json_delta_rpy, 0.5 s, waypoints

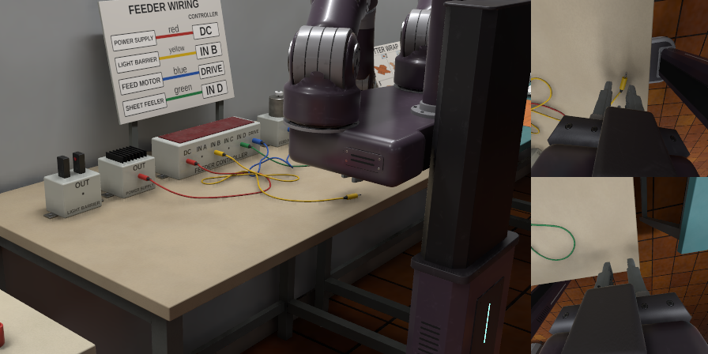R 233 -702 105, 1 0 -100, -1 -100 0, 28. L 226 -197 56, 0 1 -100, -95 32 1, 28. Base. Camera -628 1194 613, 59 -74 -33, -78 -63 2

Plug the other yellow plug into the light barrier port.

{"right": {"position": {"x": 0.1, "y": 0.4, "z": -0.1}, "rotation": {"roll": 0.1, "pitch": 0.0, "yaw": 0.0}}, "left": {"position": {"x": -4.1, "y": 20.8, "z": -33.1}, "rotation": {"roll": 0.0, "pitch": -0.4, "yaw": -2.0}}}
